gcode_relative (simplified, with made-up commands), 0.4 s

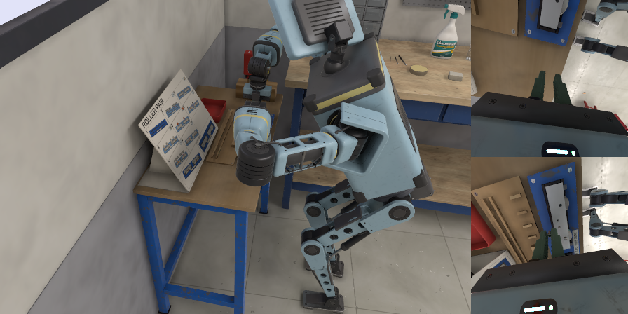R 416 -168 73, 1 0 -100, -100 1 -1, 8. L 372 173 72, 0 0 -100, -100 1 0, 18. Base. Camera 210 1278 951, 16 -78 -61, -98 -21 1

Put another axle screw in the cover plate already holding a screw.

T1 G91 G1 X-26.4 Y-33.5 Z-4.2 A0.2 B-0.2 C0.0 S0.1
